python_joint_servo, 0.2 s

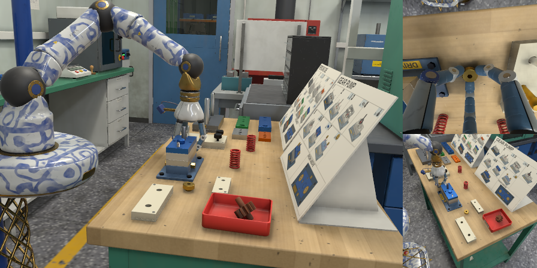R joints 103 -51 116 104 53 62 -72, 446 243 868, -1 0 -100, 44 90 -1, 23, tips 0 -20 146, 17 9 146, -16 9 146. Torso joints 496. Base. Camera 811 -840 1210, -28 93 -25, 96 29 4
arm.servo_j([1.801, -0.892, 2.019, 1.815, 0.919, 1.084, -1.251])
arm.gripper.move(0.023)
arm.move_thumb(0.000, -0.020, 0.146)
arm.move_index(0.017, 0.009, 0.146)
arm.move_middle(-0.016, 0.009, 0.146)
torso.move(0.496)
base.move(0.000, 0.000, 0.000)

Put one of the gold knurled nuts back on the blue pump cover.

arm.servo_j([1.788, -0.838, 1.960, 1.799, 0.857, 1.143, -1.238])
arm.gripper.move(0.008)
arm.move_thumb(0.000, -0.014, 0.144)
arm.move_index(0.009, 0.006, 0.143)
arm.move_middle(-0.009, 0.005, 0.143)
